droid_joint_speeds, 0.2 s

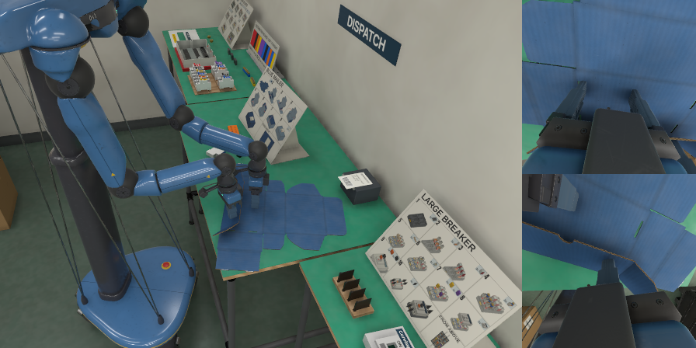R joints -21 5 95 -2 -94 -14, 463 -76 52, 11 1 -99, 57 -82 5, 0. L joints -18 21 68 0 -87 19, 535 65 15, 1 0 -100, 1 -100 0, 80. Torso joints 799. Base. Camera 639 -1104 1076, -6 78 -63, 99 11 4

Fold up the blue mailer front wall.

[0.00, -0.22, 0.48, 0.00, -0.25, 0.82, 0.95, 0.00, -0.01, 0.01, 0.00, -0.01, 0.00, 0.15, 0.000, 0.000, 0.000, 0.00]
